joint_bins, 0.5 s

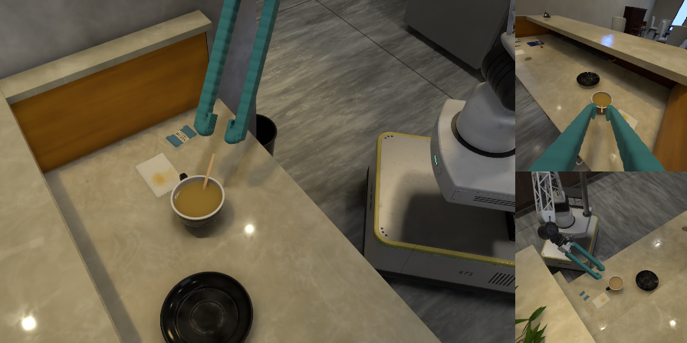R joints -17 13 110 -124 -48 -99, 743 477 949, 13 68 -72, 99 -17 1, 32. Torso joints 187. Camera 557 1057 1570, 12 -61 -78, -98 -19 0

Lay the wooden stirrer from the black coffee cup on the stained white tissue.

128 132 123 124 123 129 43 128
